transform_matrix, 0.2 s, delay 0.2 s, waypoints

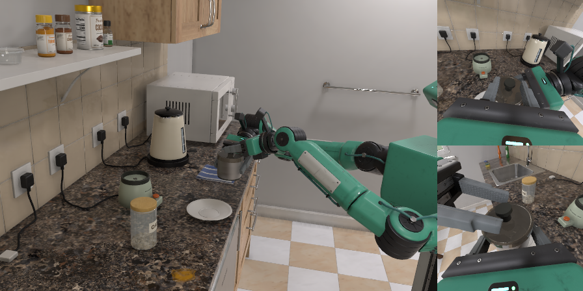R 582 -421 162, 77 43 -47, 50 -87 1, 79. L 577 -414 228, 28 -89 -36, -95 -31 1, 46. Camera 1306 570 649, -53 -78 -32, -83 55 5
right matrix: 0.400 0.496 0.771 0.582 0.241 -0.868 0.434 -0.421 0.884 0.013 -0.467 0.162; gripper: 0.079
left matrix: 0.118 -0.952 0.283 0.577 -0.342 -0.307 -0.888 -0.414 0.932 0.008 -0.362 0.228; gripper: 0.046

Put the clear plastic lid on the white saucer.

right matrix: 0.400 0.496 0.771 0.582 0.241 -0.868 0.434 -0.421 0.884 0.012 -0.467 0.163; gripper: 0.069
left matrix: 0.117 -0.952 0.284 0.581 -0.341 -0.307 -0.889 -0.424 0.933 0.007 -0.360 0.224
